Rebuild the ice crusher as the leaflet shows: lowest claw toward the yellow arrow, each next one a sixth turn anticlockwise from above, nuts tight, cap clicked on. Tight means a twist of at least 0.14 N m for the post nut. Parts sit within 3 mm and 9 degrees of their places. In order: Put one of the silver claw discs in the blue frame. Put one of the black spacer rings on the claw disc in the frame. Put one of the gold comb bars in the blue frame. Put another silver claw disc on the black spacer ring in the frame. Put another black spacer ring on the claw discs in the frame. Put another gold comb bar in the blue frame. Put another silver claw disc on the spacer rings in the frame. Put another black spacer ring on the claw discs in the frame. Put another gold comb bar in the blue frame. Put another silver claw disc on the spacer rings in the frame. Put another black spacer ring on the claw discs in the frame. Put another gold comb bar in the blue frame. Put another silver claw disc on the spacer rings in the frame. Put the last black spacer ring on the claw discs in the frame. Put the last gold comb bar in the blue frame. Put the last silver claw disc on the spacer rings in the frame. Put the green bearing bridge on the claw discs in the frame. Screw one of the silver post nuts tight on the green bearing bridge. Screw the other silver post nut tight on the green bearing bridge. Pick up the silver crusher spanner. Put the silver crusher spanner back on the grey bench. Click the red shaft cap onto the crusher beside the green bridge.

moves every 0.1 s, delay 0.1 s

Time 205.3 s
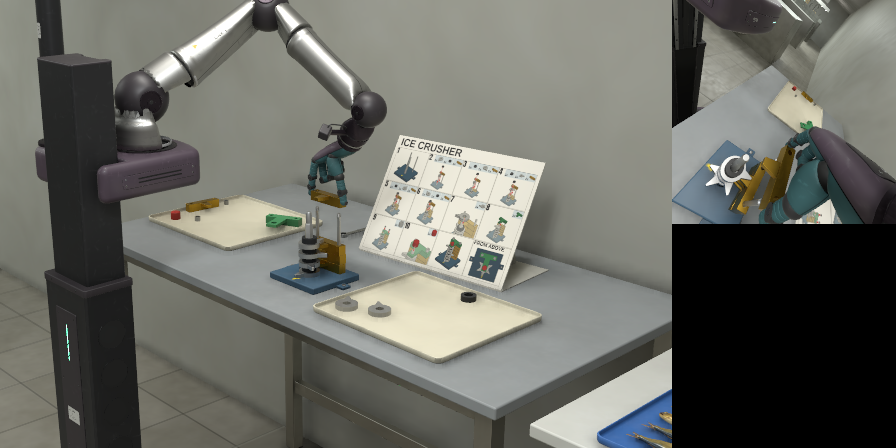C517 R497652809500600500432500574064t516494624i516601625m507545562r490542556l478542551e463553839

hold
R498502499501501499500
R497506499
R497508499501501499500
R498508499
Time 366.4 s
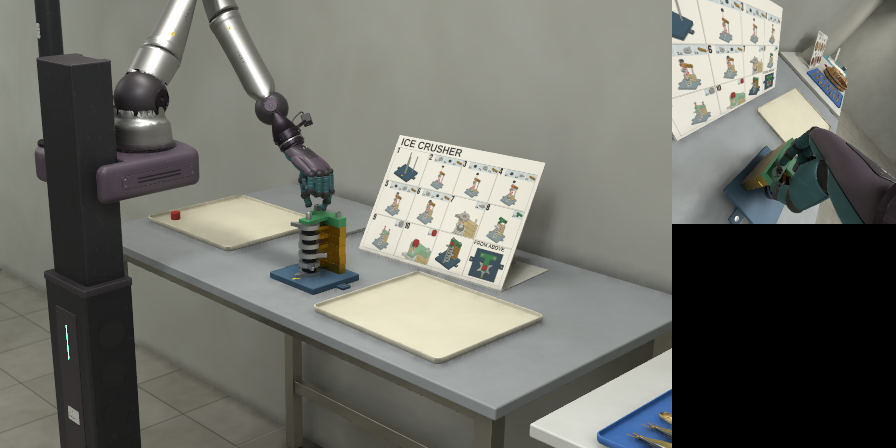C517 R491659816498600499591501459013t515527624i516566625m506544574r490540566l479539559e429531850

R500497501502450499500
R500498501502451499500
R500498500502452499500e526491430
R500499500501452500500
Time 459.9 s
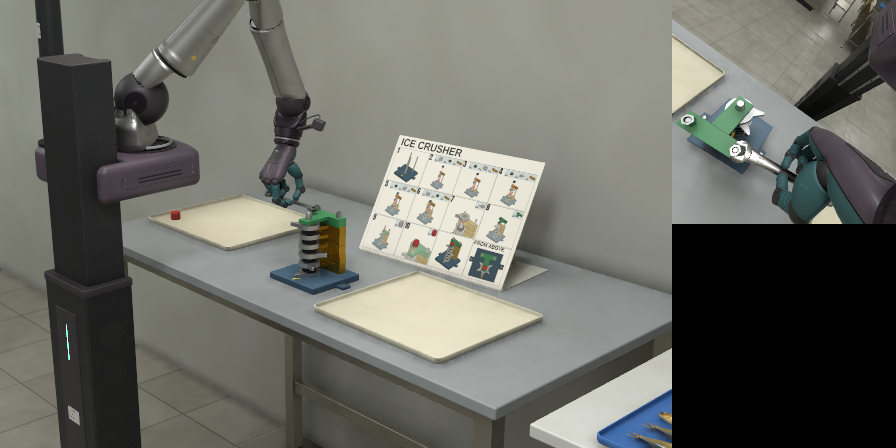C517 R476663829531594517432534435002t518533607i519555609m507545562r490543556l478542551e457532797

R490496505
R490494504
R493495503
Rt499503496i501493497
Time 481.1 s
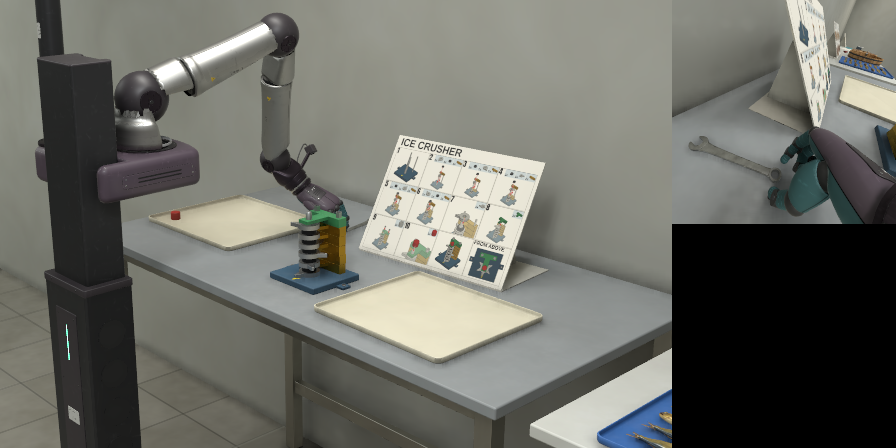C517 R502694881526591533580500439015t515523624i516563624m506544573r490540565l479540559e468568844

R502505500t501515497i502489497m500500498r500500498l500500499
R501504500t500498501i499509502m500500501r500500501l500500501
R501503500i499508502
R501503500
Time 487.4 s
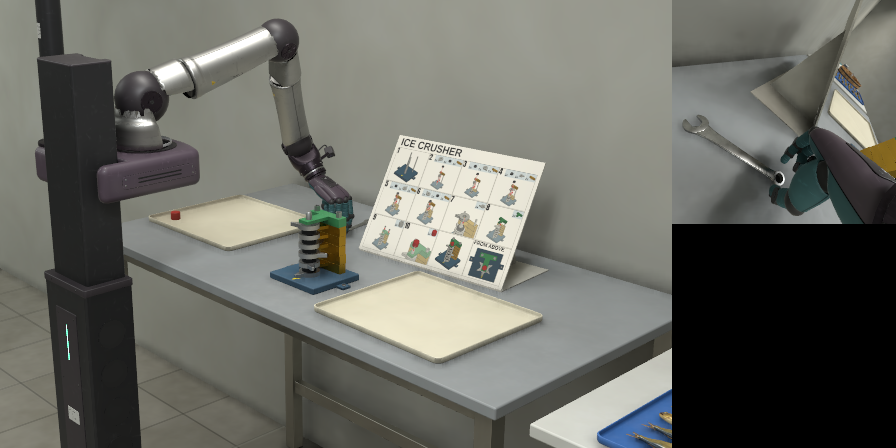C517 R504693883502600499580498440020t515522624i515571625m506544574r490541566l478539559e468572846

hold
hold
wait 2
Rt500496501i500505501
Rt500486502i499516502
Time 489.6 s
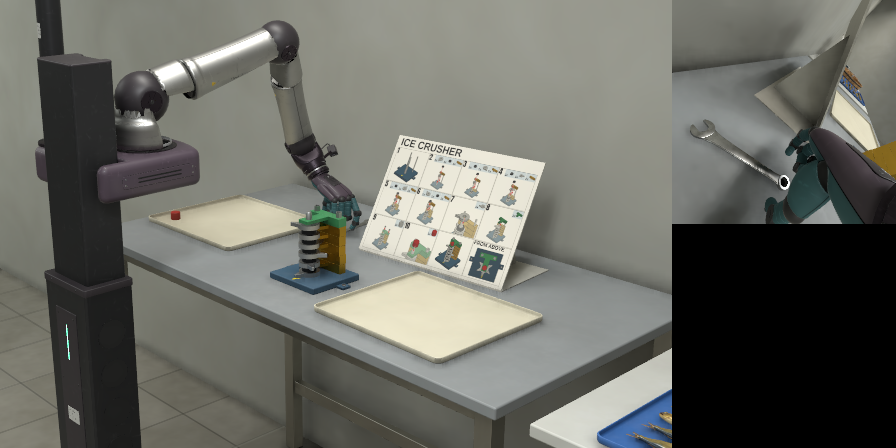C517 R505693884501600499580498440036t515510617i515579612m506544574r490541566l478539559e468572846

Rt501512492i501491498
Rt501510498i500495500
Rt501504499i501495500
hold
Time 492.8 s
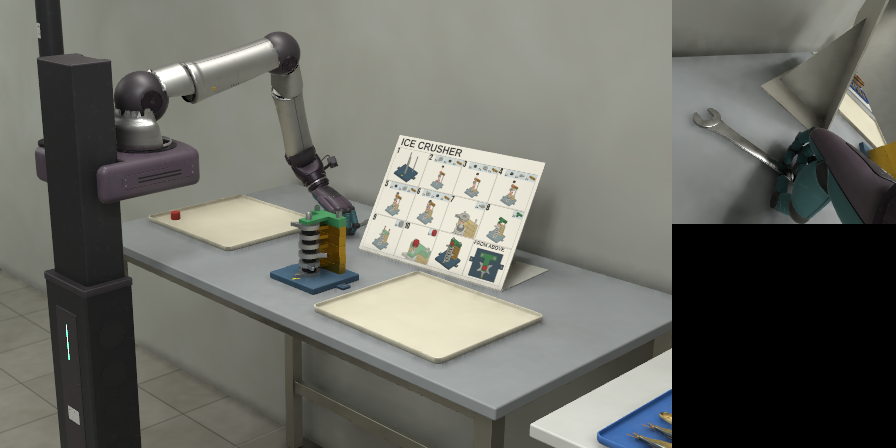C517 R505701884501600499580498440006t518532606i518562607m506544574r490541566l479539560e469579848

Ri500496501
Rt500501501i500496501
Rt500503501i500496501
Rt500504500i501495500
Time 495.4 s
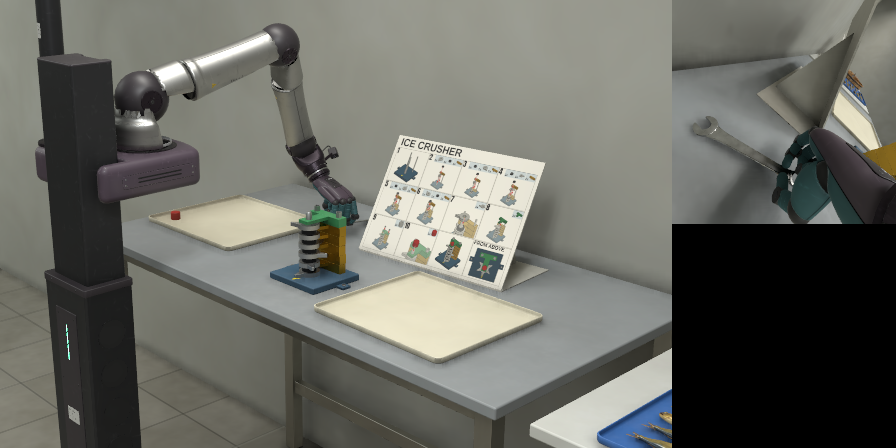C517 R505695885501600499580498440001t518534606i519556607m507545564r490542557l478541552e468574847

R493499504t500507497m500500499r500501499l500500499
R488499508501501500500
R485499511500502500500t501508496i501495498l500501499
R481499515500503500500m500500499
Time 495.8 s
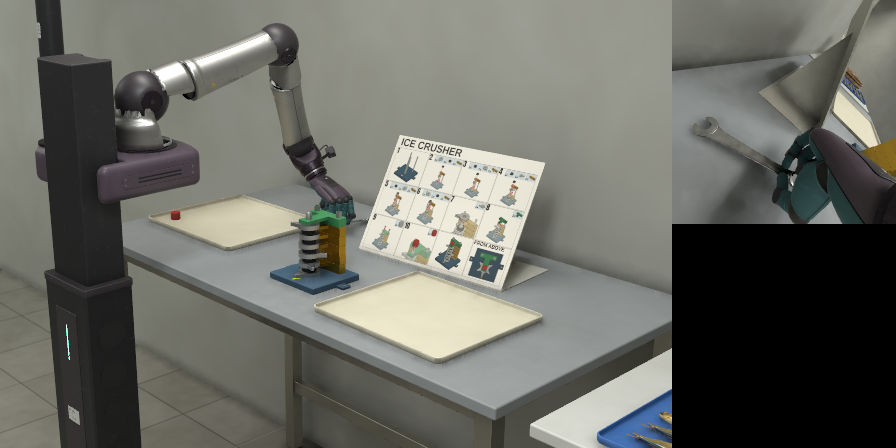C517 R502695887501600499579498439001t518534607i519555608m507545564r490543557l478541551e467574849

R478499518500503500500r500500499
R475499519500503500500
R473499520500503500500
R473500520500504500500
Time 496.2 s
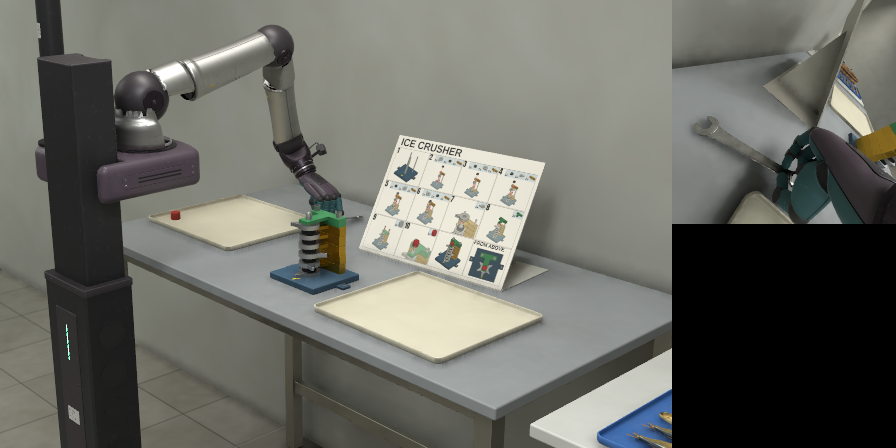C517 R493695895501600499576498436001t518534607i519555607m507545563r490543556l478542551e464576854

R473500521500504500500
R474500521
R475499519500503501500
R478499516501503501500
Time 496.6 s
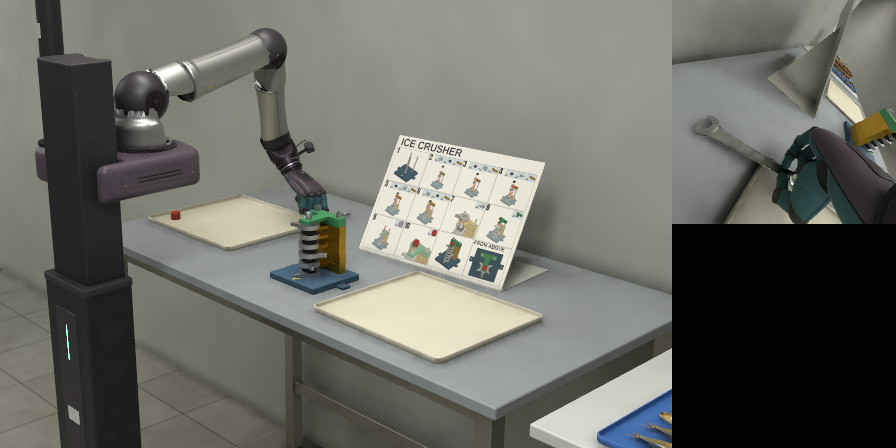C517 R485695902501600499574498433001t518534607i519555607m507545563r490543556l478542551e460578860

R481499514
R485499511501502500500
R488499509
R491500506500501500500
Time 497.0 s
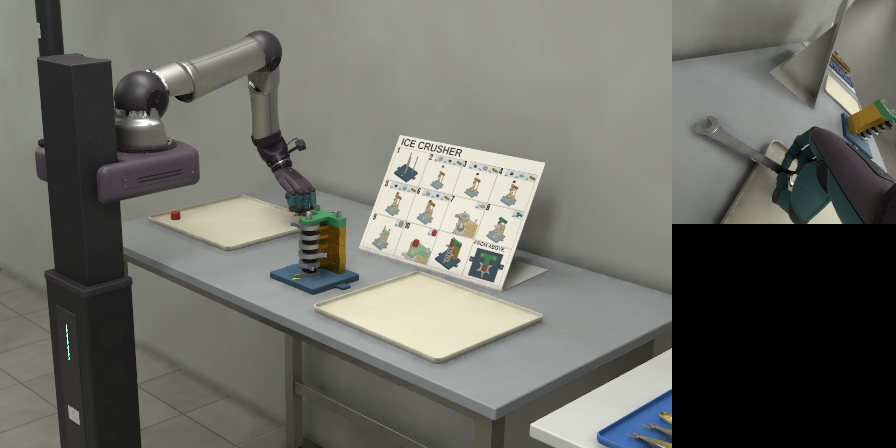C517 R479695907501600499572499431001t518534607i519555607m507545563r490543556l478542551e457580863

R494501504
R497503501
R499503499
R500503498
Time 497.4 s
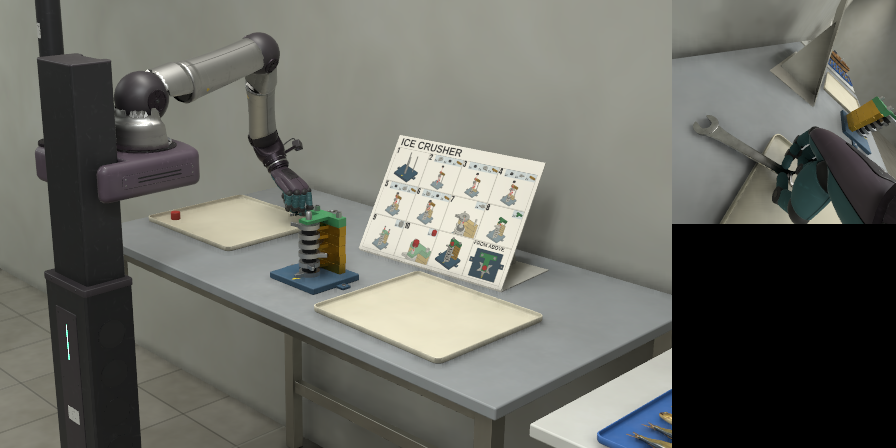C517 R477696908501600499572499430001t518534607i519555607m507545563r490543556l478542551e456581864

R500502498
hold
hold
R499500499
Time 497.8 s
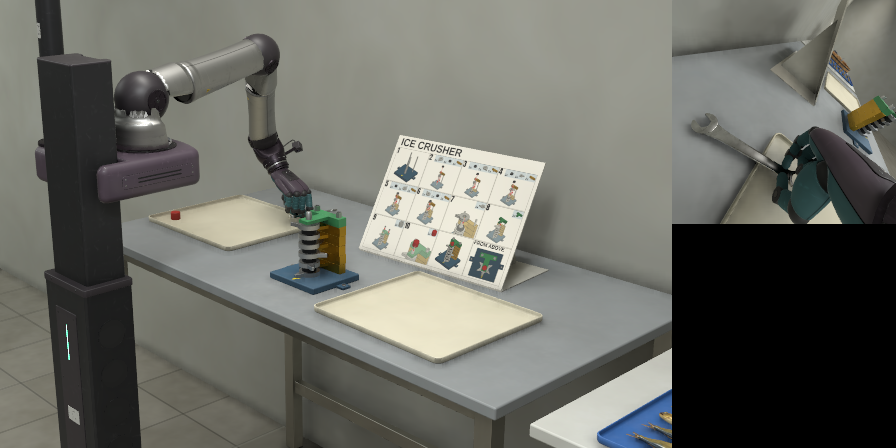C517 R477696908501600499572499431001t518534607i519555607m507545563r490543556l478542551e456582864

hold
hold
Rt500504498i500498499
Rt499500500i500499500
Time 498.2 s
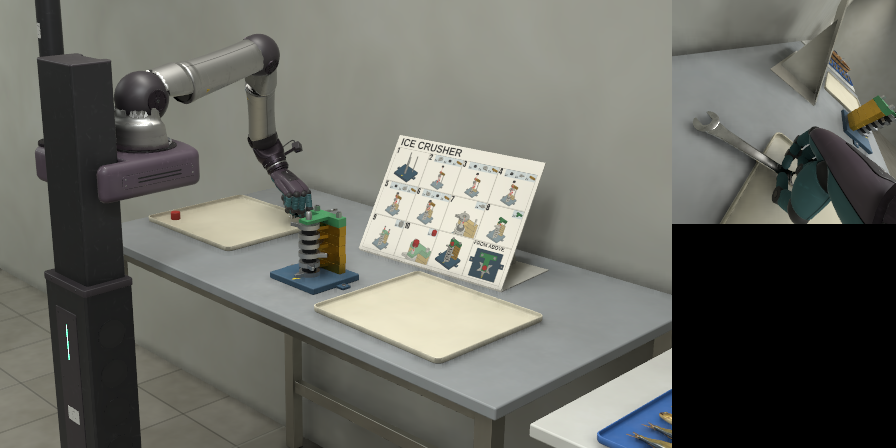C517 R477696908501600499572499431001t518534607i519555607m507545563r490543556l478542551e456582864

Rt500498500i500502500
Rt500496500i500504500
Rt500490500i499513500m500499503r500499502l500499501
Rt499490500i498513500m500499507r500497503l501498505
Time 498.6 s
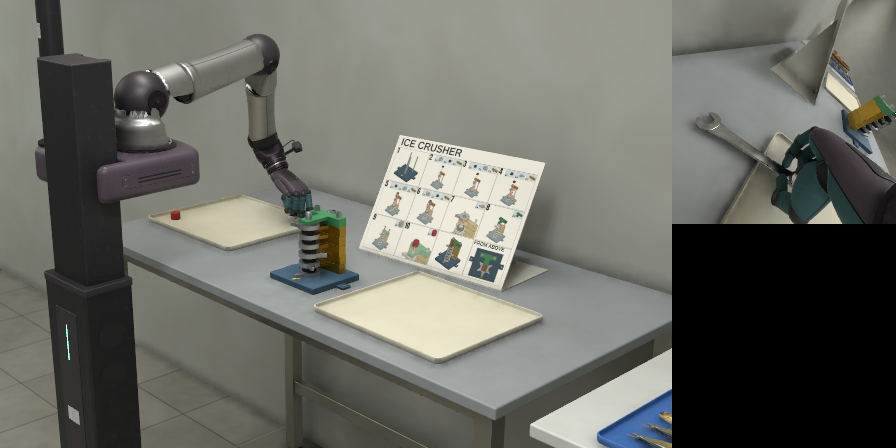C517 R477697908501600499572499431008t518529607i518561608m507545563r490542556l478542551e456582864

Rt499494500i498509500m500498507r500498506l500499503
Rt499499499i499503500m500500506r500499504l501498506
Rm499500505
Rr500500502
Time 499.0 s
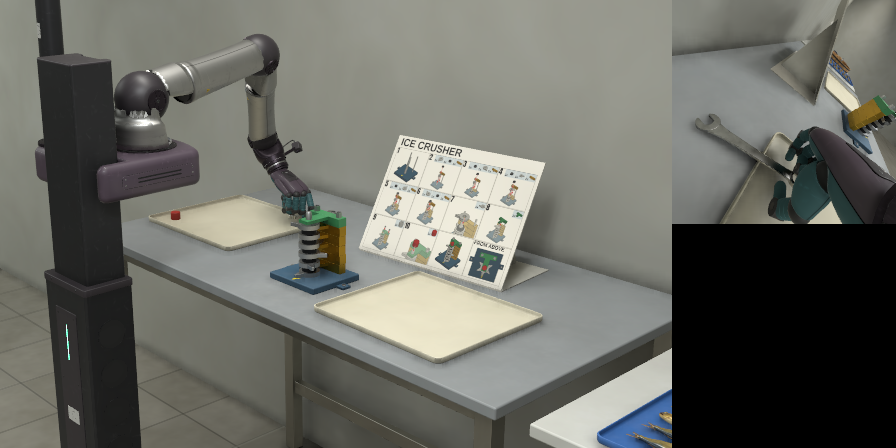C517 R477697908501600499572499431017t517524606i517570608m507543572r490540562l479539557e456582864

Rr500500502l500500502
Rm500500501r500500502
R500497499r500500502
R500494499r500500502
R500489498r500500502
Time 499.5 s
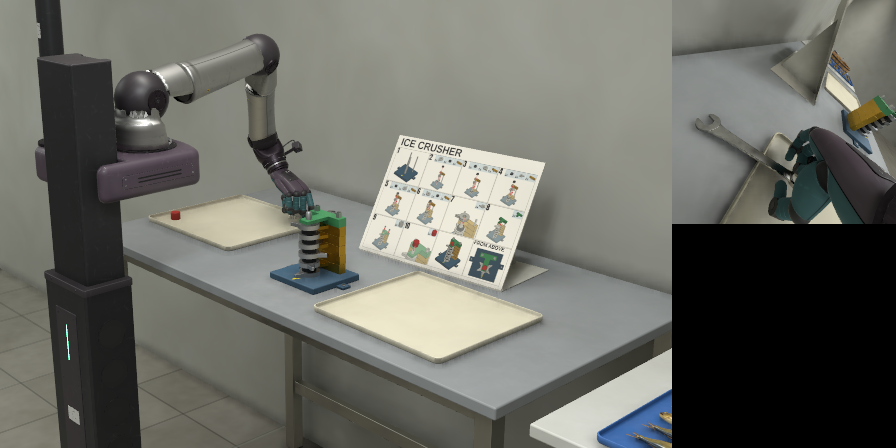C517 R477696908501600499572499431017t517524606i517570608m506543574r490540565l478539559e456581864

R500486498
R500485498
R500487499
R500491499
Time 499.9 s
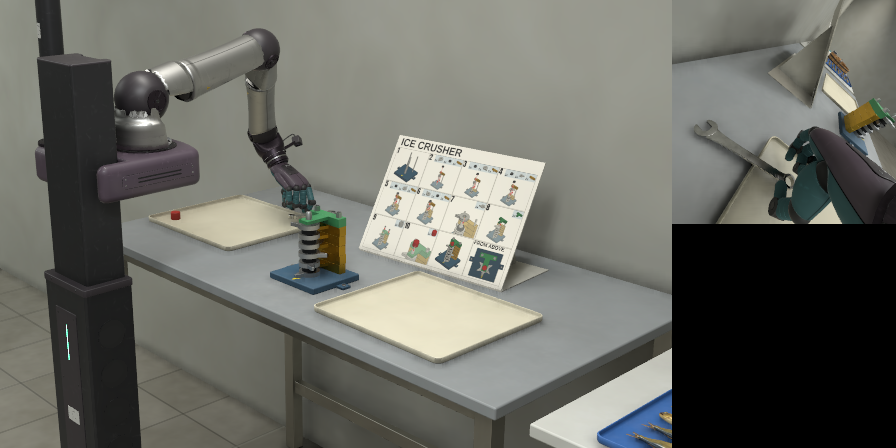C517 R477691908501600499572499431017t517524606i517570608m506543574r490540566l478539559e456578863

R500495499
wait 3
Rt500500501i499501502
Rt501495509i498508511
Rt502482517i498521517
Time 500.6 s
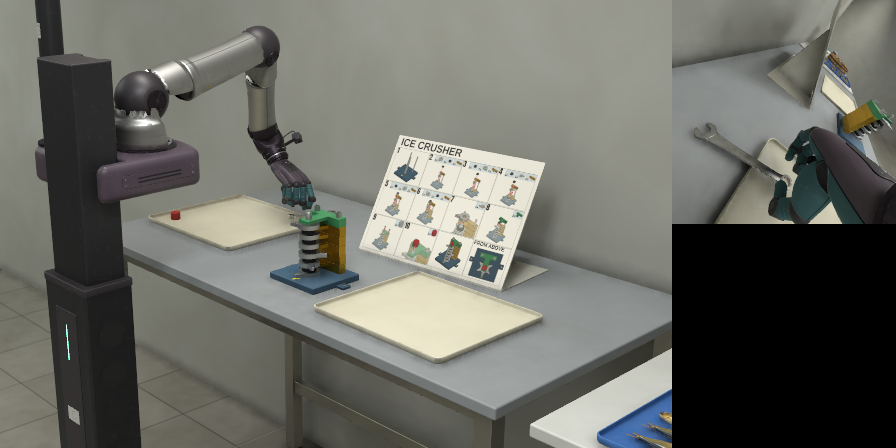C517 R477690908501600499572499431018t517524607i517571609m506543574r490540566l478539559e456577863

Rt499470516i499529513
Rt498470507i501523505
Rt498482500i501511500
Rt498492498i500506499
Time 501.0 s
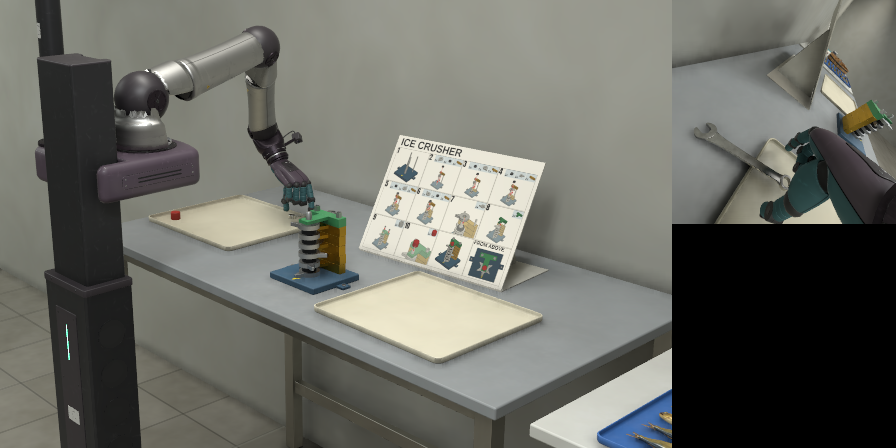C517 R477690908501600499572499431065t516493624i515602625m506543574r490540566l478539559e456577863

hold
hold
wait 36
R500497499t500513501i500492501
R500495499501501501500t500517501i500488501
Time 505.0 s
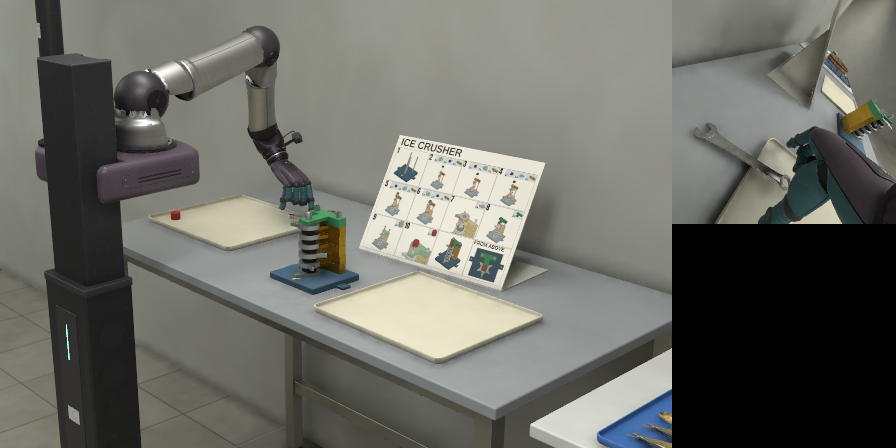C517 R477690908501600499572499431070t515488623i515604624m506543574r490540566l478539559e456577863

R501494498502501503500t500515501i500489501
R502494498503501505500t500513500i500494499
R502495497504500506500t500514500i500492499
R502495498505500507500t500514500i500491499
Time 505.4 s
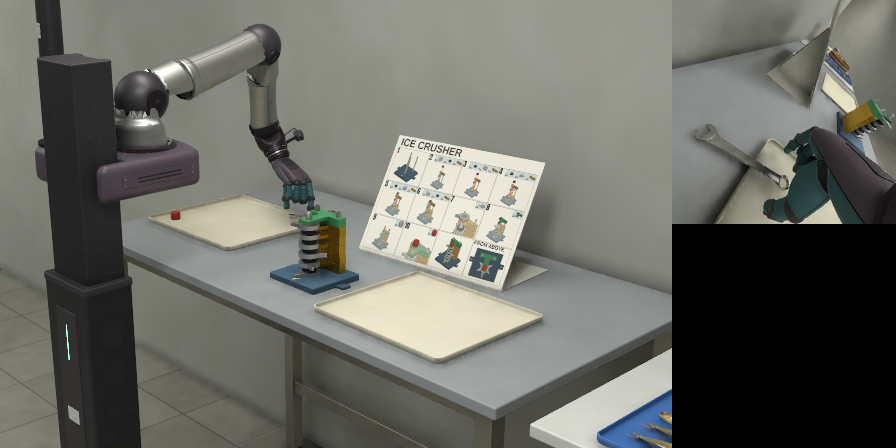C517 R477688908496600502571505430040t515511624i515589626m506543574r490540566l478539559e459575860

R502495497506501508500t500511500i500489500
R503495498507501509500t500509500i500488500
R503496497508501510500t500508500i500488500
R503497497508501511500t500508500i500488500
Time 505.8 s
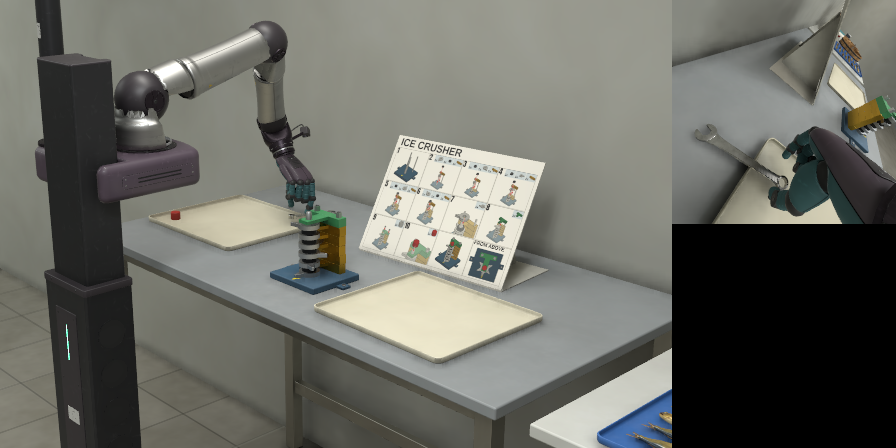C517 R478687908487599509570516430022t515522624i515576626m506543574r490540566l478539559e463573854

R503498497509501512500t500501499i500496499
R503498497509501512500t502512497i502486497m500500498r500500498l501500499
R503499497509501512500t500502499i500496499m500501500r500500501l501500500
R503500497509501512500t501513497i501486497m500500498r500500498l501500499
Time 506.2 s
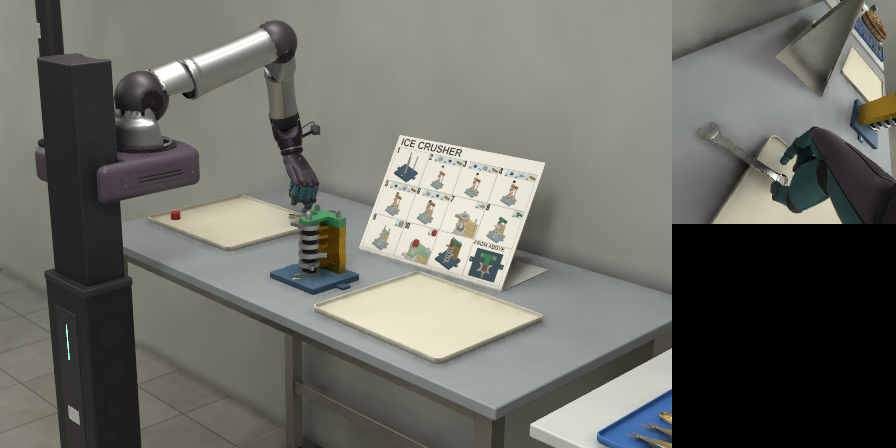C517 R478686908472594521565535432005t516532623i516562624m506543573r490540565l479539559e469572845

R503501498508501512500t500497502i499503502m500500502r500500501l500500501
R503502497508501512500t501505499i501495499m501500500r500500499l500500499
R503502498508501512500t499494502i499506502m500500502r500500501l500500501
R503503497508501511500
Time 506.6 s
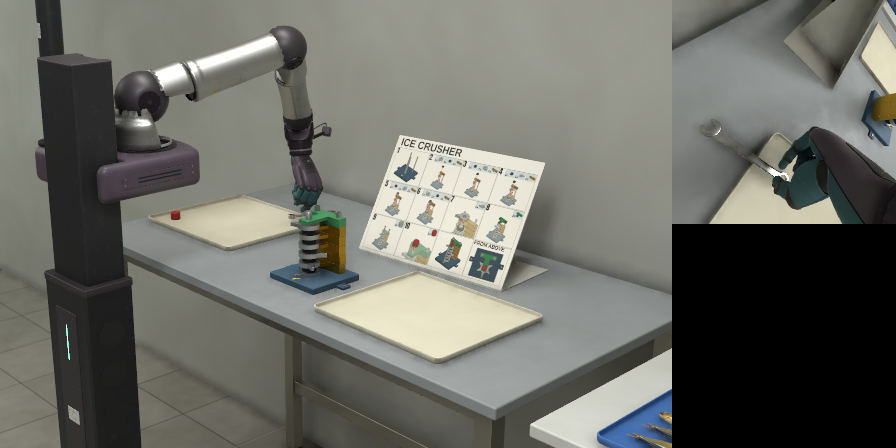C517 R479687908459586530557550435002t516535623i516559624m507543574r490540565l479539559e475576837

R502504498507501510500
R502504498507501509500
R501505498506501508500
R501504498505501506500
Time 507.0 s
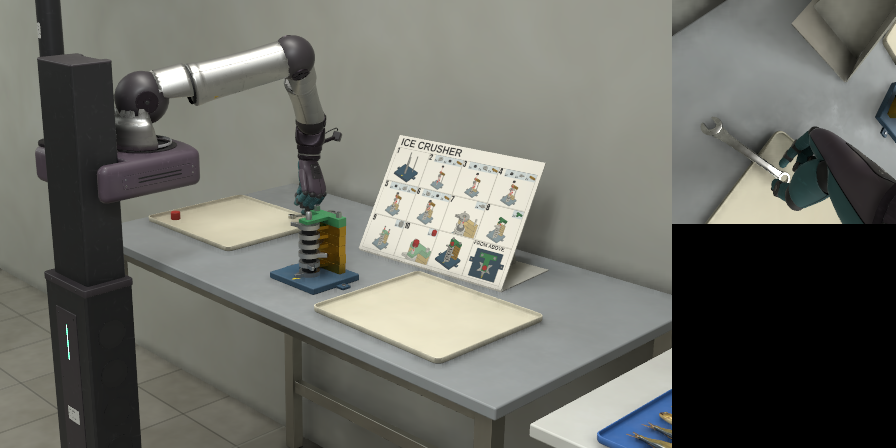C517 R479688907450578538550562439009t515530624i515564625m506543575r490540566l479539560e479581830

hold
R500501499501500502500
hold
hold
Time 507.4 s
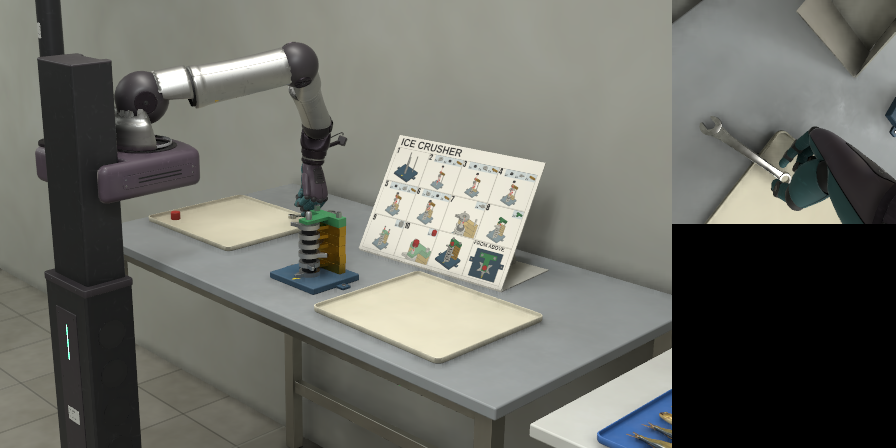C517 R480689907447575540548565441009t515530624i515564625m506543575r490540566l479539560e479583828

hold
R499502500500501500500
R499504500500502500500
R498507500
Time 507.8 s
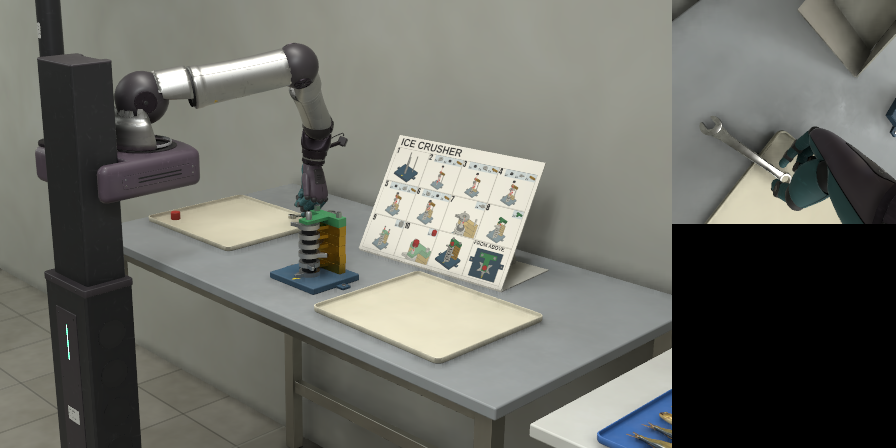C517 R479689908447575540547565440009t515530624i515564625m506543575r490540566l479539560e479583829

R498507500
R498507500
R498506501
R498504501
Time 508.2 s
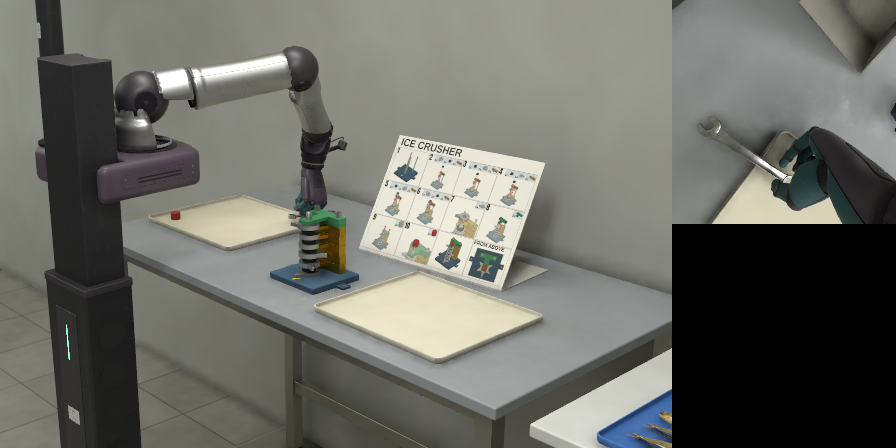C517 R479692908448575540547565440009t515530624i515564625m506543575r490540566l479539560e479585830

R497502502
hold
hold
hold
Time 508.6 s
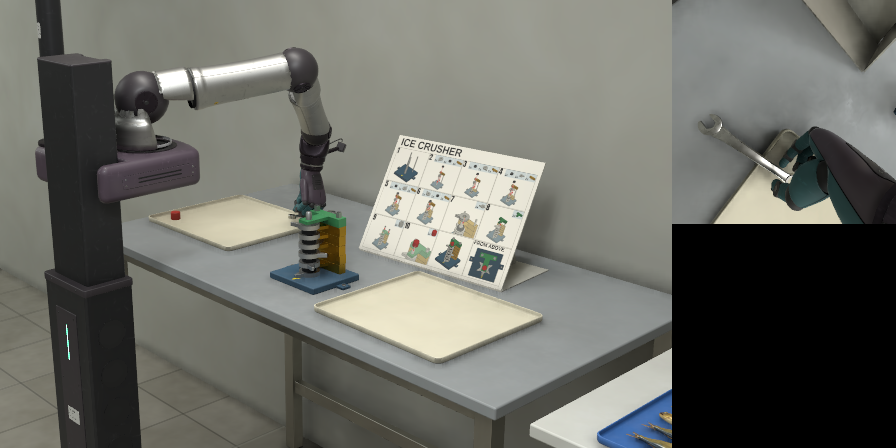C517 R478693909448575540547565440009t515530624i515564625m506543575r490540566l479539560e479585830

hold
R499500499t500505500i500495500
hold
Rt500505500i500495500
R500500499t500504500i501495500
Rt500504500i501495500
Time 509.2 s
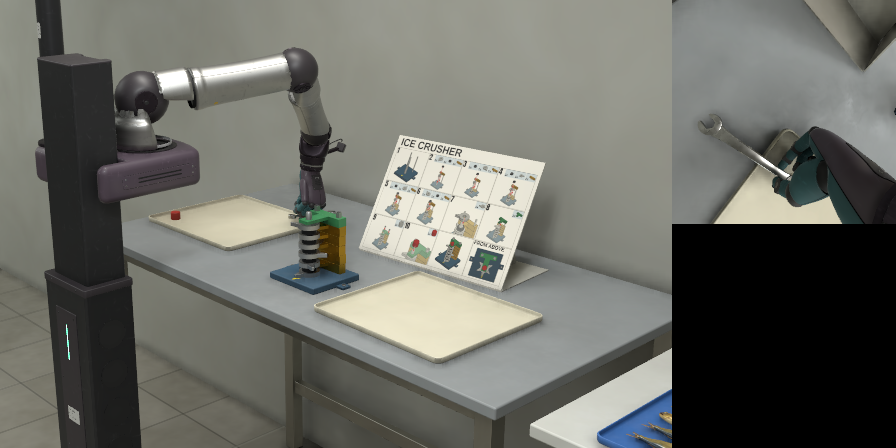C517 R478693909448575540547565440001t515535624i516559626m506543575r490540566l479539560e479586830

Rt500504500i501494500
Rt500503499i500496499
Rt501512496i502488495m500500497r500500498l500500498
Rt502520492i503481491r500500497
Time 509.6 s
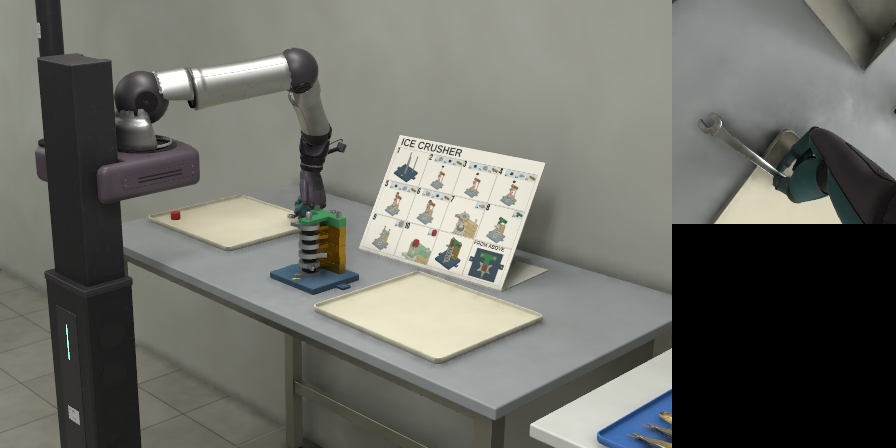C517 R478693909448575540547565440000t515537625i516555626m506543575r490540566l479539560e479586830

Rt503522490i504481490m500500497l501500497
Rt502522490i501482491m500500497r500500497
R499498499500500499500t503520491i498482491m500500497r500500497l501501497
R499495499498500495500t507519492m500500497
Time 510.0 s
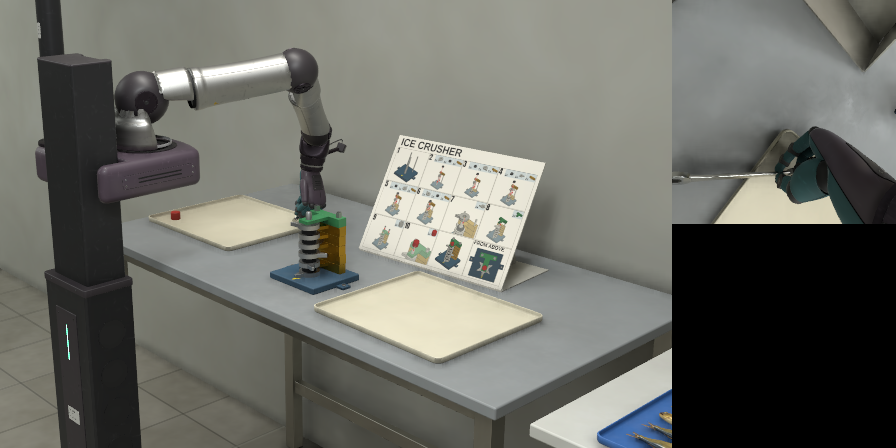C517 R478693909448575540547565440000t512541623i517552624m506544570r490540562l479539556e479586830

R499491499496500490500m500500497r500500497l500500498
R500488499495499487500m500500497l500500498
R501487498494499485500t507519492m500500497r500501497l500500498e485473522
R504488495493500485500
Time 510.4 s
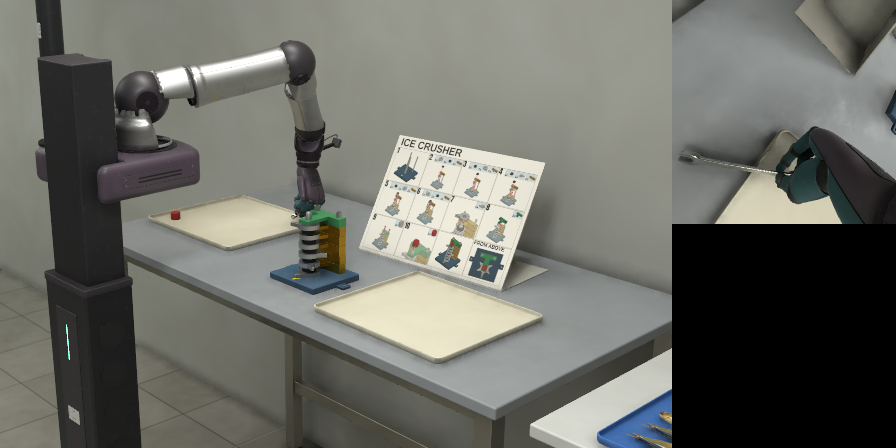C517 R479691908457582536554556437000t513540623i518553625m506544567r490540559l479540553e476578835

R507489493492500485500m500500497l500501498
R512491490490501486500
R515493487489501486500t507519492m500501498r500501499
R518496485488501487500
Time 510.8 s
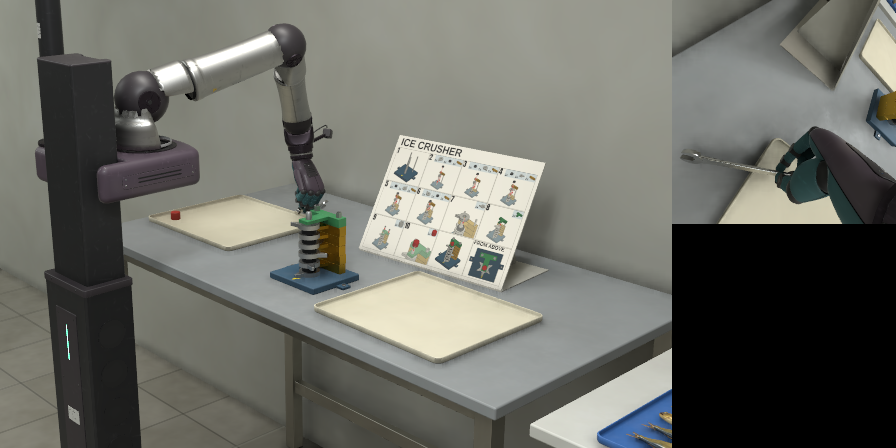C517 R482688906472592527562539432000t514540623i518553625m506544563r490541557l478541551e471572842

R520497483488501487500
R523498482487502487500r499501499l500501500
R524498481487502486500
R524499481487501487500
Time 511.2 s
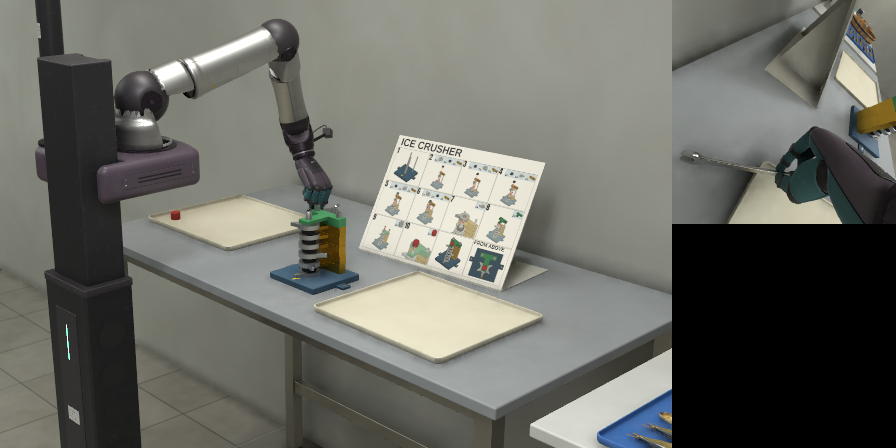C517 R490687899488598512565517426000t514540623i518553625m506545563r490542556l478541551e467572848

R524499481487501487500t508520492r500501499
R523499482487501487500
R522500482487502487500
R520502483487502487500
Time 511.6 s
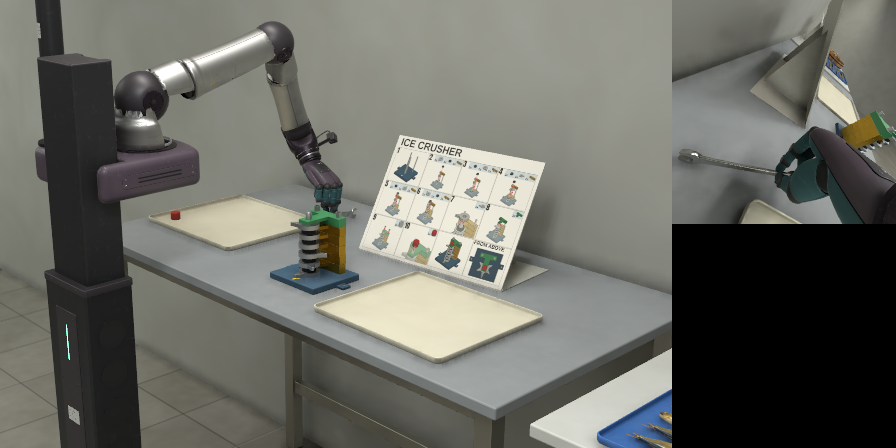C517 R500687892504600496565495425000t514540623i518553625m506545563r490543556l478542551e464575853

R519503485487501487500
R516504487487501487500
R515505489487501487500
R512506490487501488500t509520491
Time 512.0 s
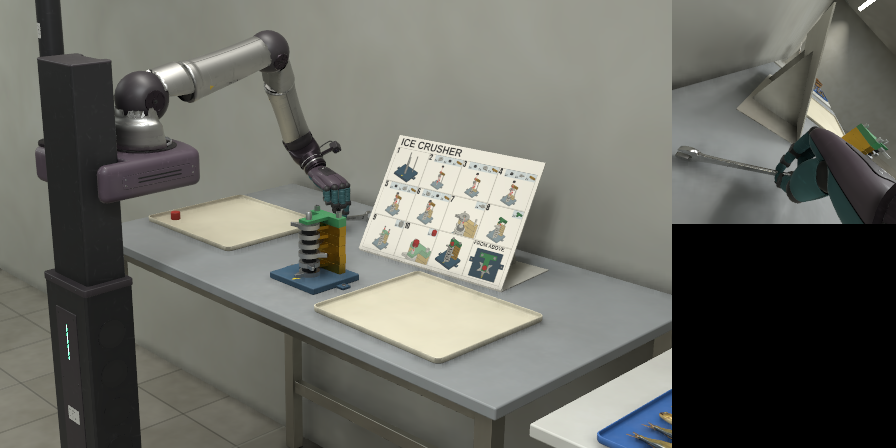C517 R507688887519596480562473426000t514540623i518553625m506545563r490543556l478542551e461582860

R510506491488501488500
R507506493488500488500
R505506495489500489500
R504506497489500489500
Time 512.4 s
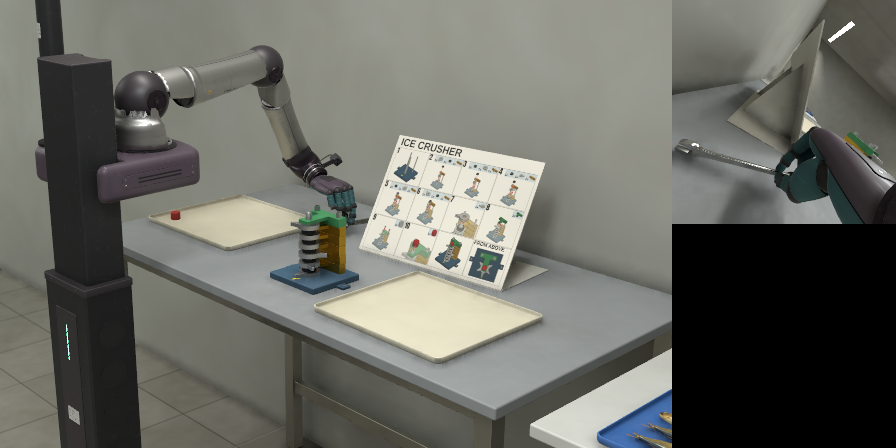C517 R511691884532588466556453431000t515540623i518553625m506545563r490543556l478542551e456592865

R502505498490501490500
hold
R500501498497500497500
hold
